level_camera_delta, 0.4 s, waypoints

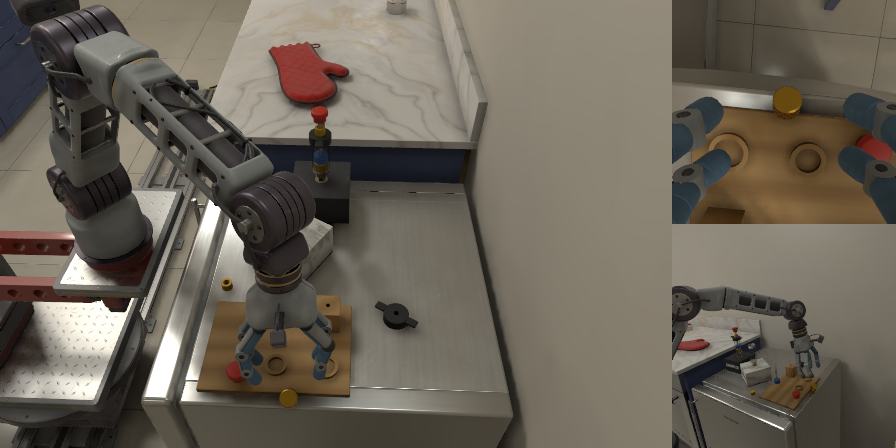R -70 651 374, 2 97 -23, -100 0 -8, 70, tips 18 -43 146, 18 43 147, -18 43 147, -18 -43 147. Base. Camera 746, 0 70 71, 100 0 0

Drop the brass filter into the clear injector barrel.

R499518480499507500499t500501500i500500500m500499500r500501500 B500500500
